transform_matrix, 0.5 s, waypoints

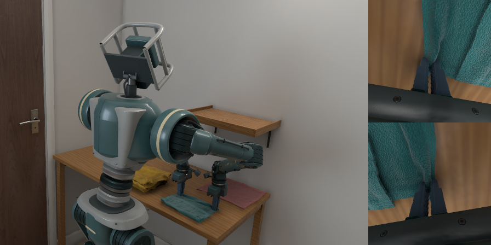R 465 -135 15, 0 2 -100, 100 4 0, 6. L 451 75 15, 0 0 -100, -100 -4 0, 6. Base. Camera -679 -834 754, 75 62 -24, 65 -76 8
right matrix: -0.038 0.999 -0.003 0.465 0.999 0.038 0.018 -0.135 0.018 -0.003 -1.000 0.015; gripper: 0.006
left matrix: 0.040 -0.999 -0.001 0.451 -0.999 -0.040 0.004 0.075 -0.004 0.001 -1.000 0.015; gripper: 0.006
base: 0.000 0.000 0.000

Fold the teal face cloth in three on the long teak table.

right matrix: -0.039 0.999 0.019 0.455 0.999 0.039 0.011 -0.136 0.011 0.020 -1.000 0.031; gripper: 0.007
left matrix: 0.048 -0.998 0.040 0.440 -0.999 -0.047 0.011 0.075 -0.009 -0.040 -0.999 0.031; gripper: 0.007
